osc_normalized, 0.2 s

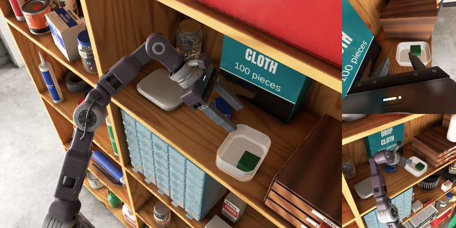R 547 -227 1388, 29 -71 -65, -92 -38 0, 64. Camera 60 -478 2027, 46 44 -77, 68 -73 -2

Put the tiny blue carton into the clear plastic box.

[0.136, 0.128, -0.070, 0.051, 0.035, 0.183, -0.39]
